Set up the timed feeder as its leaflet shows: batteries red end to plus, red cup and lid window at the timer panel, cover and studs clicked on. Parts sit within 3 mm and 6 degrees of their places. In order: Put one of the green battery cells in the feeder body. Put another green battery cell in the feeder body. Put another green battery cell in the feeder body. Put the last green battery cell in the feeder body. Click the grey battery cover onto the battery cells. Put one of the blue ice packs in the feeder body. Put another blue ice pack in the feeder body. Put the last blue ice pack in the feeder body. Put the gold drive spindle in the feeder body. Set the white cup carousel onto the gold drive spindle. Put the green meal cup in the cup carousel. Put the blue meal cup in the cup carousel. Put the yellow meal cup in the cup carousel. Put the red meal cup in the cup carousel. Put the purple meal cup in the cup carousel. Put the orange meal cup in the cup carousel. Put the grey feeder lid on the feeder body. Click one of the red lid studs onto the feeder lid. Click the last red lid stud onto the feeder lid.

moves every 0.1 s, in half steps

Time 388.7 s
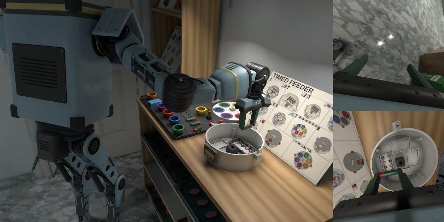C529 R578637462500600500412500452048e508585429 L318755528462576447409459506110e327637558

hold
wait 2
R504518500501498498500
R506540500503496497500
R504560500503496499500
R501568498
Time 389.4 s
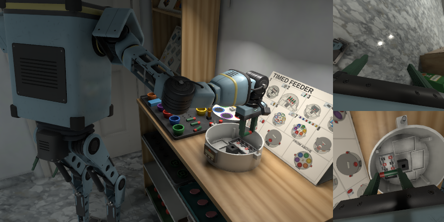C529 R579647462500600502414501450048e508588430 L318755528462576447409459506110e327637558

R501564498
R501554498
R500538500
R498524499
R498510499
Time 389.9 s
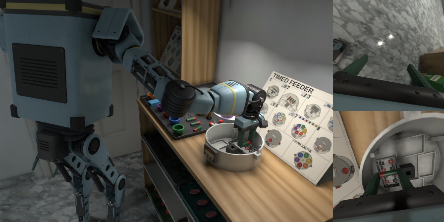C529 R579658462500600502414501450048e508592432 L318755528462576447409459506110e327637558

R500504500
hold
R500500500
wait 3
R502502501
R501504503
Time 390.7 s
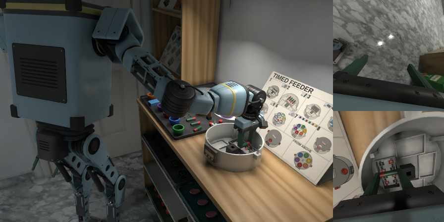C529 R579659462500600502414501450048e508592432 L318755528462576447409459506110e327637558

R501506503
R501510503
R502512501
R500510500
R500506500
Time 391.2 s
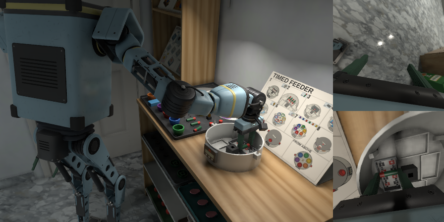C529 R579661462500600502414501450048e508593433 L318755528462576447409459506110e327637558

R500504500498500499500
hold
hold
R498498499500500500510
R498498499500500500504
